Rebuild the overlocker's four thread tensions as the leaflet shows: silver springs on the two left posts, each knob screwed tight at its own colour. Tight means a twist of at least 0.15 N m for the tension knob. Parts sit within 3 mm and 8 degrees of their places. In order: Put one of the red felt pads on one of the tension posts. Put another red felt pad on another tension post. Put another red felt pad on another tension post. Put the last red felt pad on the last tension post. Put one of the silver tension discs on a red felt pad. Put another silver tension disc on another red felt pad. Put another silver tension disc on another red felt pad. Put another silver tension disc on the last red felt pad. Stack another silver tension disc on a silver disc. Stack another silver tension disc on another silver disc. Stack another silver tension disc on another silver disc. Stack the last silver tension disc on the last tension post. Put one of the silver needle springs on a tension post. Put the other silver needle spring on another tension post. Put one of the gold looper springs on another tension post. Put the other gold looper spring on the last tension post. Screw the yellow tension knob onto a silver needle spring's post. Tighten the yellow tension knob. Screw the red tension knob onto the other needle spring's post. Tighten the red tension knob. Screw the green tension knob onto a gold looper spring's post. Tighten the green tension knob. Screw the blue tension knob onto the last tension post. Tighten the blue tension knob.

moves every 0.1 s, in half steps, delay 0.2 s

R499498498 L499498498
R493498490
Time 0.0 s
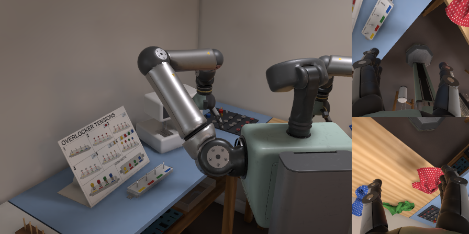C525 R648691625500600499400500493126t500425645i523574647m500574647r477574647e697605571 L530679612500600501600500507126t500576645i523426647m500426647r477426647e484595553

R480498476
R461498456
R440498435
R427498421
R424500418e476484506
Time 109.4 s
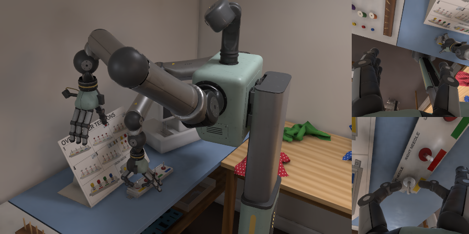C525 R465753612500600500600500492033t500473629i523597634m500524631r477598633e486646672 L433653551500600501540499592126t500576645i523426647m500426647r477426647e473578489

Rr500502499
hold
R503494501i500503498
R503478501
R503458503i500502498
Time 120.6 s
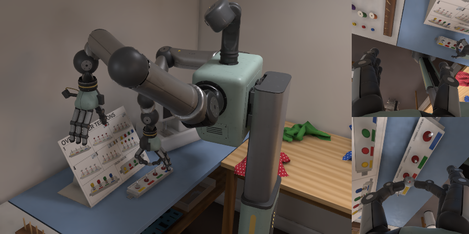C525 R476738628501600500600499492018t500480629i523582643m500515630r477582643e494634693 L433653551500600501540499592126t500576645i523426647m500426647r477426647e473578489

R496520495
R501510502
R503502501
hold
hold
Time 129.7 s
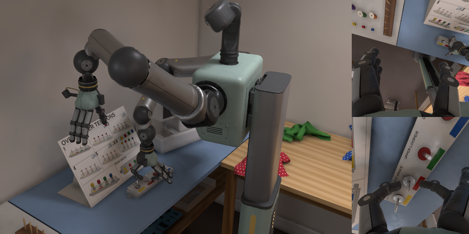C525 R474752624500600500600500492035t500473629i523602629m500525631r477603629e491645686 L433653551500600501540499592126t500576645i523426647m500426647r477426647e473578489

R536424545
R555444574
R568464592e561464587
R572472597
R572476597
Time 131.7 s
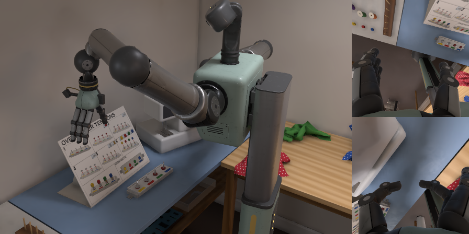C525 R547729712500600499600500492035t500473629i523602629m500525631r477603629e617632721 L433652552500600501540499592126t500576645i523426647m500426647r477426647e473578489

R579500594
R571500595
R568504599e519498483
R566510598e508502494
R567516599e495502504
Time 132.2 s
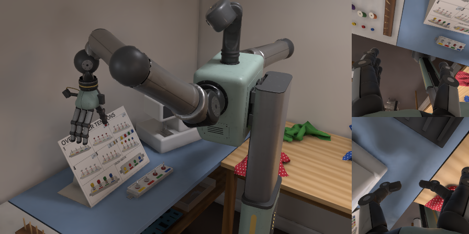C525 R567729735500600499600500492035t500473629i523602629m500525631r477603629e629627712 L433652552500600501540499592126t500576645i523426647m500426647r477426647e473578489

R565524596e487498515
R563528597e478506523
R563528597
R564530594
R562534588
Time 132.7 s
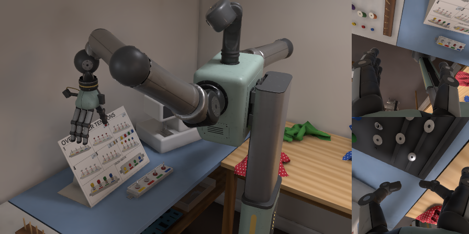C525 R584735762500600499600500493035t500473629i523602629m500525631r477603629e627628714 L433652552500600501540499592126t500576645i523426647m500426647r477426647e473578489

R550538572
R534548551
R518546525
R508534507
R504518498
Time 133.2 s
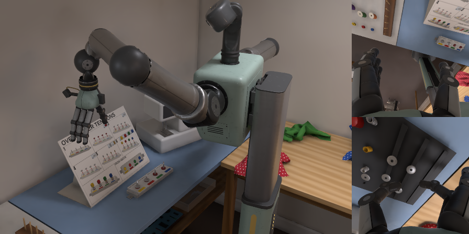C525 R598746784499600499600500493035t500473629i523602629m500525631r477603629e613631724 L433652552500600501540499592126t500576645i523426647m500426647r477426647e473578489

hold
R501500497
hold
R499498498
hold
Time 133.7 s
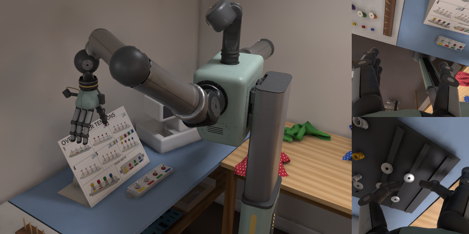C525 R600751785500600500600500492035t500473629i523602629m500525631r477603629e609632726 L433652552500600501540499592126t500576645i523426647m500426647r477426647e473578489

hold
R498496495
hold
hold
hold
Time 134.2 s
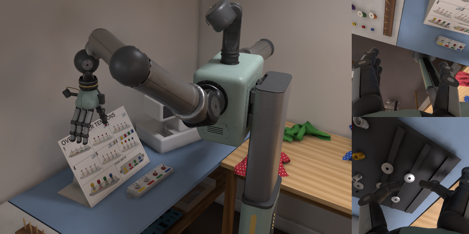C525 R599751785500600500600500492035t500473629i523602629m500525631r477603629e609632726 L433652552500600501540500592126t500576645i523426647m500426647r477426647e473578489

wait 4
R503506497
R503514497
R501518497
R501518497
R501514497
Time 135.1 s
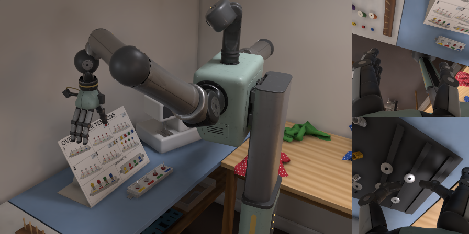C525 R599753785500600500600500492035t500473629i523602629m500525631r477603629e608632726 L433652552500600501540499592126t500576645i523426647m500426647r477426647e473578489

R501508497
R501504497
hold
hold
hold
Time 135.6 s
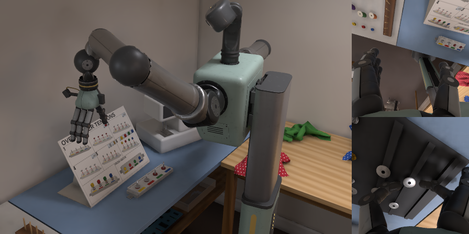C525 R599757785500600500600500492035t500473629i523602629m500525631r477603629e606634728 L433652552500600501540499592126t500576645i523426647m500426647r477426647e473578489

Rt500504500m500496500
Rt500505500m500495500
Rt500505500m500495500
Rt500504500m500495500
Rm500495500
Rt500503500m500495500
Rt500503500m500495500
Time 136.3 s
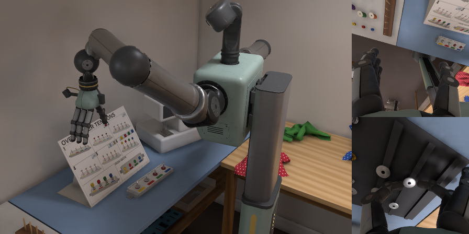C525 R599757785500600500600500492024t500478629i523602629m500519631r477603629e606634728 L433652552500600501540499592126t500576645i523426647m500426647r477426647e473578489

Rt500504500m500498500
Rt500500499i500499501m500497499
Rt500502498i500496503m500495497r500496503
R501496497i500494505r500493506
R501492497t500504498i500494505m500494497
